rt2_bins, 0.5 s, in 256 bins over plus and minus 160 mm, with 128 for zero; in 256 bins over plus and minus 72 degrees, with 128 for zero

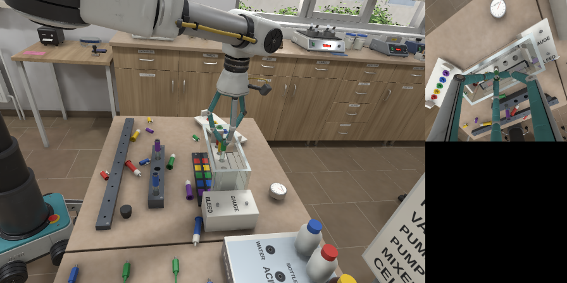R 562 -530 143, 0 0 -100, -100 -4 0, 10, tips 0 -10 199, 11 7 199, -10 6 199. Base. Camera 151 -961 526, 54 63 -55, 80 -59 10

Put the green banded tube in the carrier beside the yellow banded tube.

0 127 128 118 128 128 128 255 128 128 128 128 128 128 128 128 128 128 128 128
